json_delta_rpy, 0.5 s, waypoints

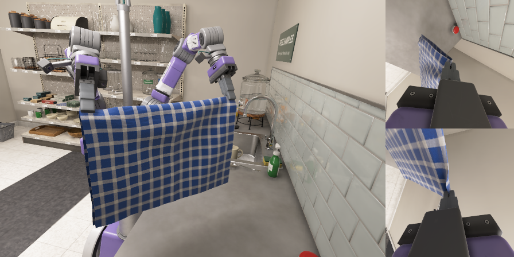R 594 254 453, 63 44 -64, 42 51 75, 3. L 297 555 456, 41 41 -82, 58 58 58, 3. Camera 990 581 584, -92 -19 -34, -22 97 5

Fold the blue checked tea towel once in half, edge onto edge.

{"right": {"position": {"x": -1.5, "y": -2.4, "z": -6.0}, "rotation": {"roll": 1.6, "pitch": 4.1, "yaw": -5.6}, "grip": 0.01}, "left": {"position": {"x": 11.9, "y": 10.9, "z": -6.0}, "rotation": {"roll": 3.4, "pitch": 1.6, "yaw": -5.4}, "grip": 0.01}}
